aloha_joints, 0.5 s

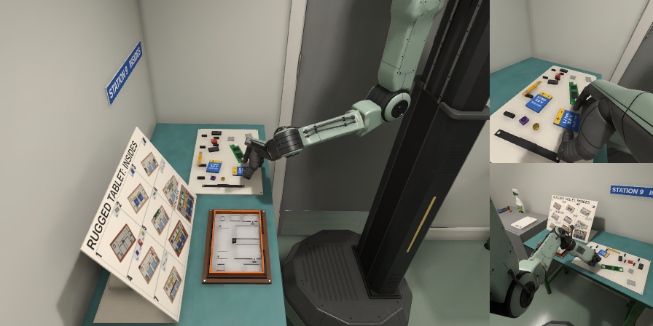R joints -22 -9 94 -45 -82 128, 484 -13 29, 44 -2 -90, -3 -100 0, 29, tips 22 23 129, 22 89 130, 8 53 90, -13 48 80. Torso joints 792. Camera 526 906 761, -4 -79 -61, -100 3 3
[-0.378, -0.153, 1.636, -0.779, -1.426, 2.232, 0.25, 0.022, 0.023, 0.129, 0.022, 0.089, 0.130, 0.008, 0.053, 0.090, -0.013, 0.048, 0.080, 0.792]

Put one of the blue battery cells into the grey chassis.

[-0.367, -0.151, 1.628, -0.770, -1.417, 2.223, 0.25, 0.022, 0.023, 0.129, 0.022, 0.090, 0.130, 0.008, 0.053, 0.090, -0.013, 0.048, 0.079, 0.792]
